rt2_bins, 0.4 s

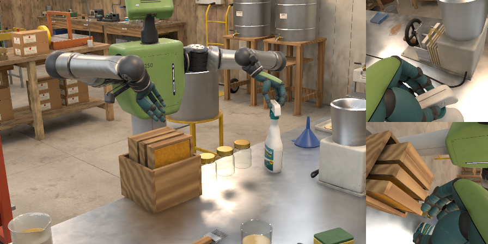R 542 -254 1177, 21 54 -81, -97 19 -13, 33, tips 15 23 124, 21 71 126, 4 71 126, -12 72 122, -28 74 109. L 490 283 1109, 32 -19 -93, -51 -86 0, 18, tips 17 -29 124, 22 -62 125, 4 -61 125, -12 -59 122, -28 -58 110. Camera 1857 -992 1626, -81 51 -30, 54 84 -4

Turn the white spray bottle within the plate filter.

0 128 128 128 128 128 128 166 128 128 128 128 128 128 128 128 128 128 128 128 128 128 128 128 128 139 128 128 128 247 128 128 128 128 128 128 128 128 128 128 128 128 128 128 128
